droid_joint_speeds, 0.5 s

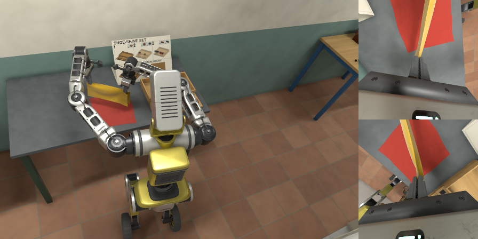R joints 105 -10 -86 53 -79 92 -1, 480 126 206, 6 13 -99, 91 -41 0, 2. L joints 101 35 -84 46 96 -107 -101, 565 320 205, -6 -13 -99, -92 40 0, 2. Torso joints 311. Base. Camera -614 281 1337, 57 -29 -77, -25 -95 17

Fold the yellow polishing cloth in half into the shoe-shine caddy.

[0.01, 0.00, 0.00, 0.01, 0.00, 0.00, 0.01, 1.00, 0.00, 0.01, 0.00, 0.02, 0.00, 0.00, 0.01, 0.99, 0.000, 0.259, 0.000, -0.002]
